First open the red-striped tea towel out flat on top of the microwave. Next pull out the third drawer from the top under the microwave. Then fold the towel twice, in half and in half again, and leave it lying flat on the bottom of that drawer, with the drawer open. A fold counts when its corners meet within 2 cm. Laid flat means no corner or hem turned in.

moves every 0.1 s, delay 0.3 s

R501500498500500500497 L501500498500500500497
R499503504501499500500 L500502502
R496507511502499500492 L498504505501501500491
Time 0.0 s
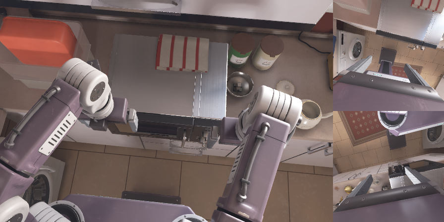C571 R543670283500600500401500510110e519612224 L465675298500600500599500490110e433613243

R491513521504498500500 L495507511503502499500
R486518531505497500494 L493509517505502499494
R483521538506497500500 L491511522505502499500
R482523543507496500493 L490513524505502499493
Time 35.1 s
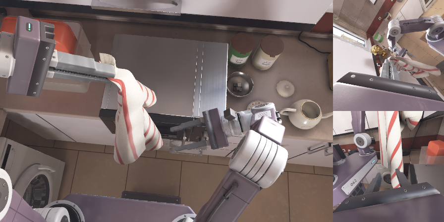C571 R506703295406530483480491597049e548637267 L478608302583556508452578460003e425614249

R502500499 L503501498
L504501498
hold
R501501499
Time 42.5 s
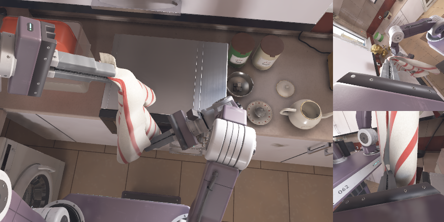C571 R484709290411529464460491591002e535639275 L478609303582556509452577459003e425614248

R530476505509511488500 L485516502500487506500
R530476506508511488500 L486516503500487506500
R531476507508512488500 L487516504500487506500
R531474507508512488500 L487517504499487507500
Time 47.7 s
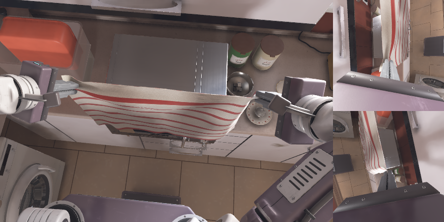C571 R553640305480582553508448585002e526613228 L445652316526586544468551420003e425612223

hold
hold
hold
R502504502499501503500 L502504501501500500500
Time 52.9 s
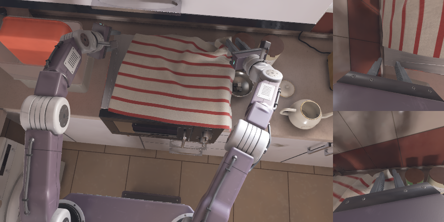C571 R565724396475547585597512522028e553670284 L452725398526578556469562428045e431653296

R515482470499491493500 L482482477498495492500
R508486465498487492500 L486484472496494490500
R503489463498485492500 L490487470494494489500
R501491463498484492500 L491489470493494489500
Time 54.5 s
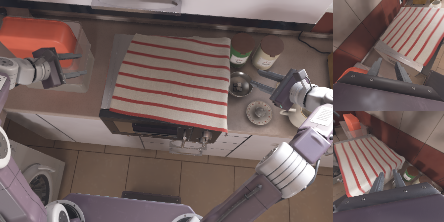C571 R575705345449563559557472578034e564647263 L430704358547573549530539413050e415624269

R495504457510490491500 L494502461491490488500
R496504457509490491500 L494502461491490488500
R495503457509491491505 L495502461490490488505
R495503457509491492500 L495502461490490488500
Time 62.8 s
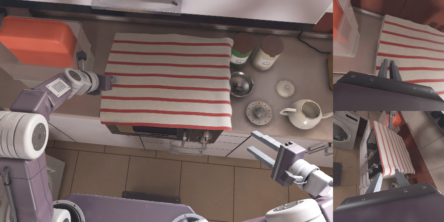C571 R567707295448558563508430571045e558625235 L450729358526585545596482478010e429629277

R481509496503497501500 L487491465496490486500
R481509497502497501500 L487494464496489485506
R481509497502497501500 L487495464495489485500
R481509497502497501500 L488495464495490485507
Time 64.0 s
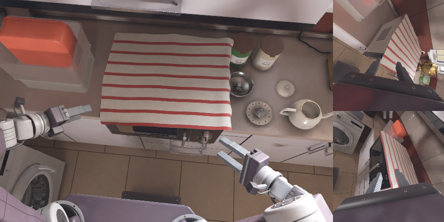C571 R543716292440549563504423564045e559626237 L432713320552572546572434521052e416615250

R489542497510502500500 L493500476493493485500
R492548498511503499500 L495501481494494487500
R495551498511504498500 L497503487495495489500
R498552498511505497500 L499504491496496490503
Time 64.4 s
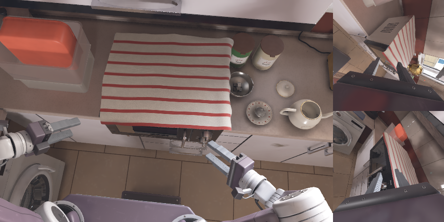C571 R535726292438543566503418556045e568635241 L427712306562565545553424538057e411615247

R498553498511505497500 L500503494497496491500
R498553498511505497500 L499503495497496492500
R499553498511505497500 L500503495497497492500
R499552498511506498500 L500504495497498492500
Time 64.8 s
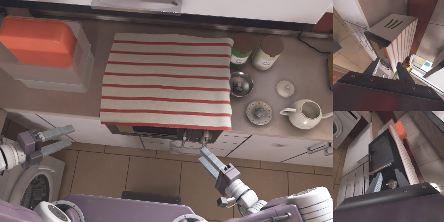C571 R532745292442533574504410543045e585664242 L425713301568557546537419546057e403618249

R499552498511506498500 L500504495497497492500
R499552499510506498500 L500503495497497492500
R499549499509505497500 L500503495498498493500
R499545498508505498500 L500503496498498494500
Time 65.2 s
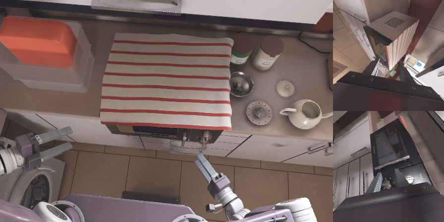C571 R531770292450519584503403524045e587698238 L424714299573550547523418552060e396621252

R500534498506504498500 L501502496498499495500
R501523499504503498500 L501501497498499497500
R502513499502502499500
L502500498500500500500
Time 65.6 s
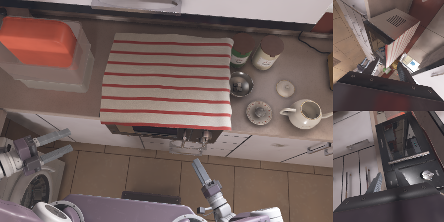C571 R530791292456506590502400508045e576725232 L424716298576543548512418556060e390625253

L502500498
hold
hold
R501502499 L501501498
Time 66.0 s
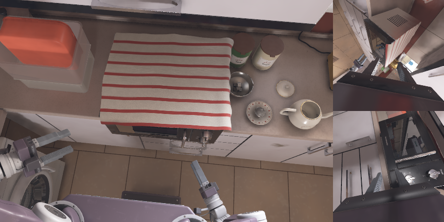C571 R530797292459503591501400503045e570733230 L424716298577542548509419557060e389626254

R501505499e500504505 L501504498e497508504
R501508498e501508505 L501508499e498512503
R501512498e501511505 L501511499e498515503
R501515499e500514505 L501514499e498517503
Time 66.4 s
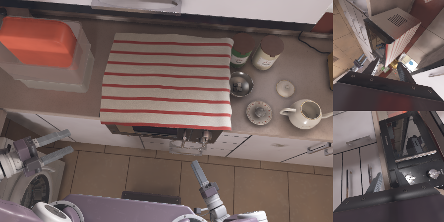C571 R530797292459503591501400504045e570733230 L424716298577542548509418557060e388626254

R501518499e500517505 L501517498e498521503
R501520498e500520504 L502520498e498524503
R501523498e498522504 L502523498e496526504
R501526499e495525504 L501526498e494528506
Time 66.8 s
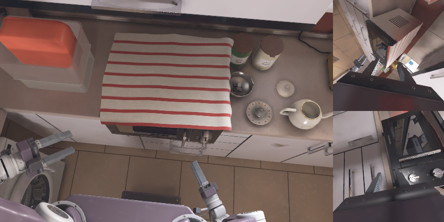C571 R530802292459504591501400504045e571738230 L424721298577542548509418557060e388631254

R501525499e496524504 L501524499500500500500e495526505
R501523499e498522504 L501522499e497525504
R501521499e500520504 L501520498e498523503
R501520498e500519504 L501520498e498523503
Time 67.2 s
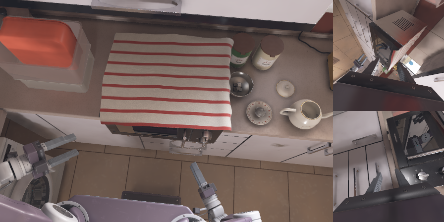C571 R530812292459503591501400504045e570748230 L424731298577542548509418557060e387641254

R501521498e500519504 L501520499e498523503
R501522499e500520504 L501521499e498524503
R501520499e501520505 L501520498e499523502
R501520499e501520504 L502520498e499523502
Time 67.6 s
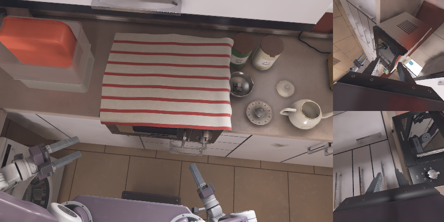C571 R530821292459503591501400504045e569757230 L424740298577542548509418557060e387650255

R501522498e499521504 L502521498e498524503
R501522499e499521504 L501521499e498524503
R501521499e501520504 L501520499e499523503
R501522499e500521504 L501521499e498524503
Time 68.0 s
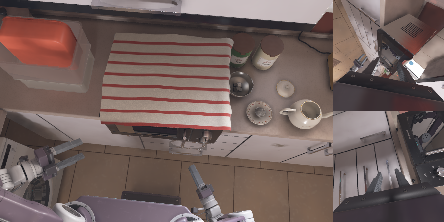C571 R530829292459503591501400504045e569766230 L424748298577542548509418557060e387659255

R501521498e500520504 L501521498e498524503
R501520499e501520504 L501520498e498523502
R501522499e499521504 L501521498e498524503
R501522499e499521504 L501521499e498524503
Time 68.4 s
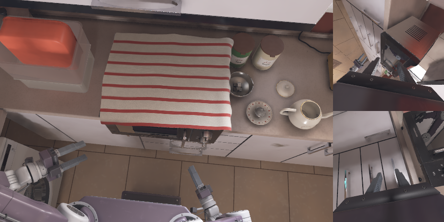C571 R530840292459503591501400504045e569775230 L424759298577542548509418557060e387669255

R501521499e500520503 L501520499e499523503
R501520499e501519504 L501519499e499523502
R501522499e500521503 L501521498e498524503
R501522499e500521503 L501521498e498524503
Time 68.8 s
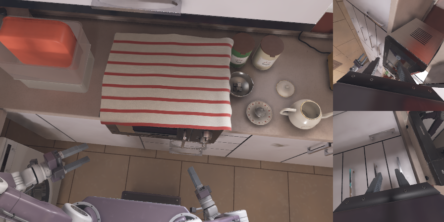C571 R530849292459503591501400504045e569784230 L424768298577542548509418557060e387678255

R500522499e499521503 L501522499e497524503
R501521498e500520503 L501521499e498523503
R501520498e501519503 L501519499e499523502
R501521499e501520504 L501520499e499523502
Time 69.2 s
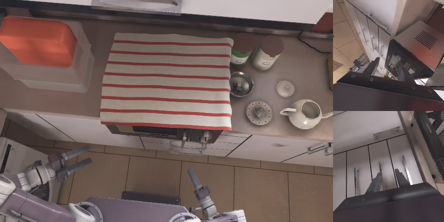C571 R530858292459503591501400504045e569793230 L424777298577542548509418557060e387687255

R501522499e500521504 L501521498e498524503
R500522499e500521503 L501521498e498524503
R501521499e500520503 L501521499e498523503
R501521499e500520504 L501520499e499523503
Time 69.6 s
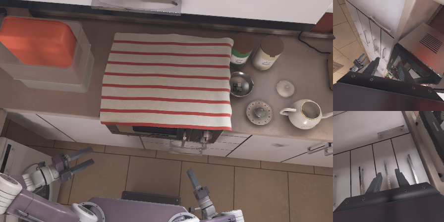C571 R530865292459503591501400504045e569802230 L424784298577542548509418557060e387696255

R501521499e500520503 L501521499e498523503
R500521499e500520503 L501521499e498523503
R501521499e500520503 L501520499e498523503
R501521499e500520503 L501520498e498523503
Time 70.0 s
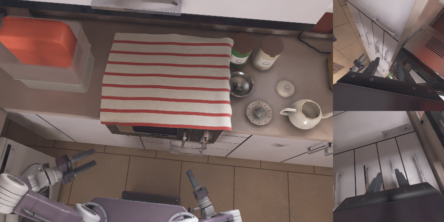C571 R530876292459503591501400504045e569811230 L424795298577542548509418557060e387705255

R501521499e500520503 L501520498e498523502
R500521499e500520503 L501520499e499523502
R500520499e501519503 L501519499e500522502
R501518499e503517504 L501518499e500521501
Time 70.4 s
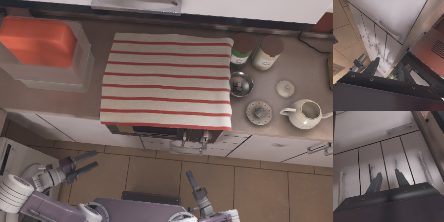C571 R530884292459503591501400504045e569820230 L424803298577542548509418557060e387714255

R501515499e505515504 L501515499e502519500
R501512499e503512504 L501511499e501516501
R501509499e501509503 L501508499e499511502
R500506499e499505503 L501505499e497508503
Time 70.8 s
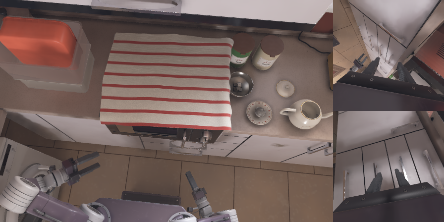C571 R530893292459503591501400504045e570829231 L424812298577542548509418557060e387722254

hold
hold
hold
R501502499 L501501499
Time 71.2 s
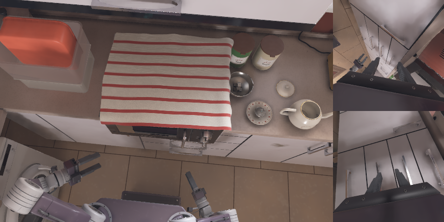C571 R530897292459503591501400504045e571833231 L424816298577542548509418557060e389726254

R501507499e500506503 L501506498e498509503
R501514499e500513503 L501514498e498517502
R500521500e499520503 L501521499e497523503
R501527500e496525502 L501526499e494527505
R501526499e497525502 L501525499e495527505
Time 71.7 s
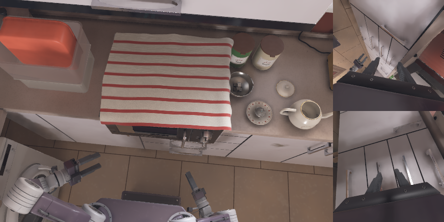C571 R530897291459503591501400504045e570834231 L424816298577542548509418557060e388727254

R500522499e500521502 L500522499e497524503
R501521499e500520502 L501521499e498523503
R501521499e500520502 L501520499e498522502
R500519499e502518503 L501518499e500521501
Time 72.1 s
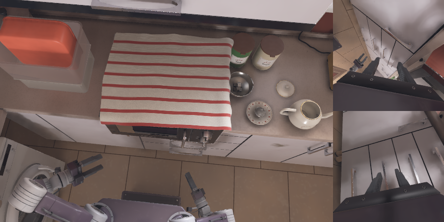C571 R530907292459503591501400504045e569844231 L424826297577542548509418557060e387737255

R500514499e506514504 L501513499e504518499
L501506499
hold
hold
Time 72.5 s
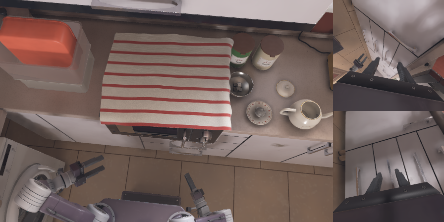C571 R530917291459503591501400504045e569852231 L424836298577542548509418557060e387746255

hold
R501501500
R501501501
R503501507
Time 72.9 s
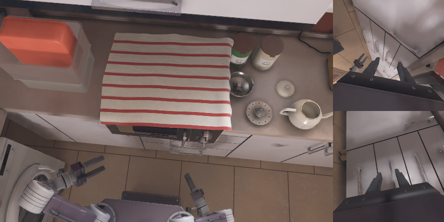C571 R530918291459503591501400504045e571854231 L424837298577542548509418557060e389748254

R506501515500499500500
R510501524
R513501531500499500500
R515500537500499500500
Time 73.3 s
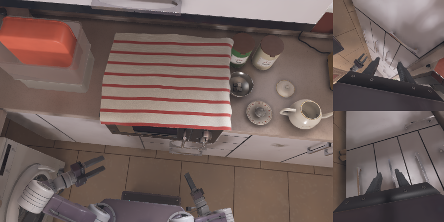C571 R531918293459503591501400504045e570854232 L424837298577542548509418557060e388748254

R515500539500499500500
R514500535
R512501529500500500500
R509501522
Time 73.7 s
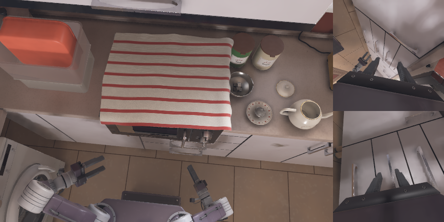C571 R536918306456504590500400504045e567853245 L424837298577542548509418557060e388748254

R506501514500500500500
R504501506
hold
R501500500
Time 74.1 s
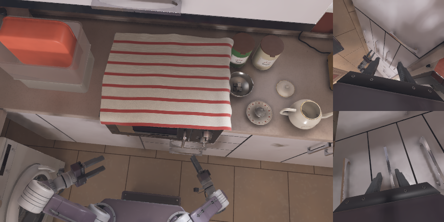C571 R540918318455504589500400504045e563853252 L424837298577542548509418557060e388748254

hold
R500500501
R497500506
R494500513
R493500516500501500500
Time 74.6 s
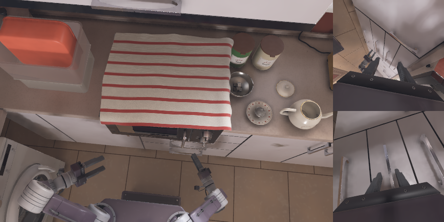C571 R541918321455504589500400504045e562854252 L424837298577542548509418557060e388748254

R492500517
R492500517
R492500517
R493500515
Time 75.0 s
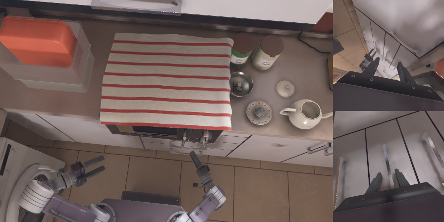C571 R539918326455504589500400504045e559854256 L424837298577542548509418557060e388748254

R494500512
R497500506
hold
hold
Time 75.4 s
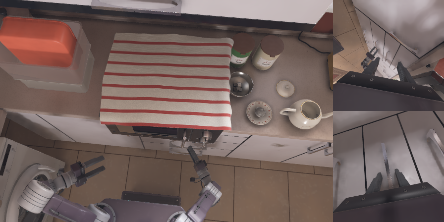C571 R535918333456504590500400504045e555854260 L424837298577542548509418557060e388748254

R500500499500500500460
R500500499500500500460
R500500499500500500463
hold
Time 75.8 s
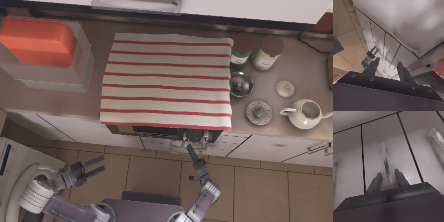C571 R534918335456504590500400504045e554855261 L424837298577542548509418557060e388748254

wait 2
R500501490500499500500
R499501480
R498501466499498500500
R497501456499497500500
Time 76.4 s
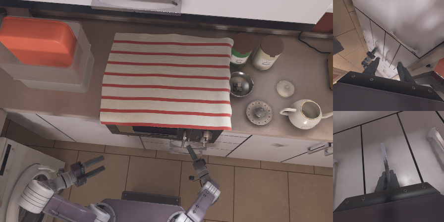C571 R534918335456504590501400504012e554855261 L424837298577542548509418557060e388748254

R497501452500497500500
R497501452500497500500
R497501452499497500500
R497501452499497500500
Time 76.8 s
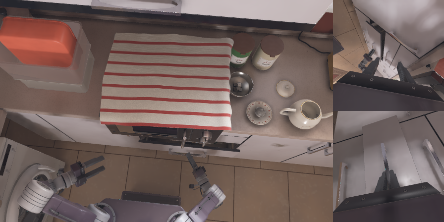C571 R533918320454504589501400504012e560853257 L424837298577542548509418557060e388748254

R497501452500497500500
R497501452500497500500
R498501453
R498501453500497500500
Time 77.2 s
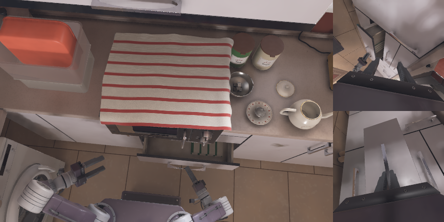C571 R531918300450504587501400505012e568853244 L424837298577542548509418557060e388748254

R498501453500497500500
R497501452499497500500
R497502452499497500500
R498502452500496500500
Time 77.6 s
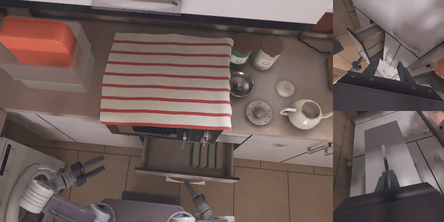C571 R529918282448503585500400504012e572853224 L424837298577542548509418557060e388748254

R498502454
R498502459499497500500
R499502468
R500502477
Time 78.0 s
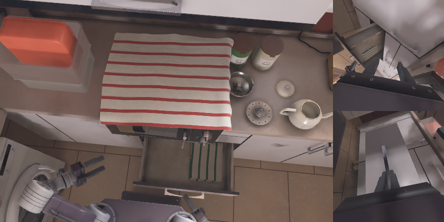C571 R526918260445503583500400503012e569854203 L424837298577542548509418557060e388748254

R501502487499498500500
R502502494
hold
hold
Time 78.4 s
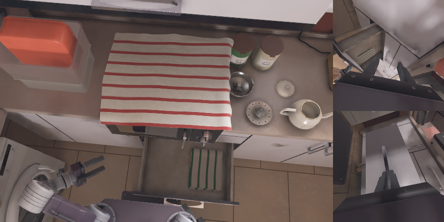C571 R525918249444503583500400504012e563853193 L424837298577542548509418557060e388748254

R501501499500500500500
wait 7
R502501498499499500523
R503502497499499500533
R505502493499499500500
R508501488
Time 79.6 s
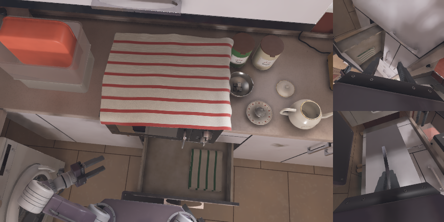C571 R525918248443503582500400504012e563853192 L424837298577542548509418557060e388748254

R511500482
R513500478500499500500
R513500480
R509500485
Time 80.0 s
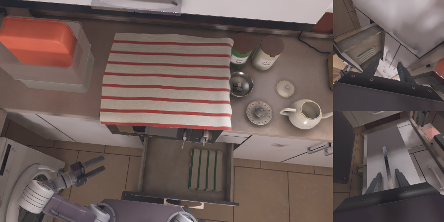C571 R527918246442504582500400505045e563853192 L424837298577542548509418557060e388748254

R505501491
hold
hold
hold
